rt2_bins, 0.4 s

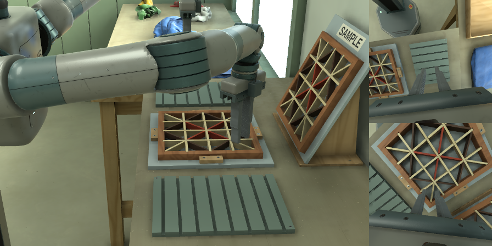R 651 -50 47, 0 0 -100, 71 71 0, 30. L 530 372 155, 0 0 -100, 0 100 0, 30. Camera 455 -1127 602, 4 90 -43, 100 -4 0

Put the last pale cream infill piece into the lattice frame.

0 65 124 154 128 128 128 196 128 128 128 128 128 128 195
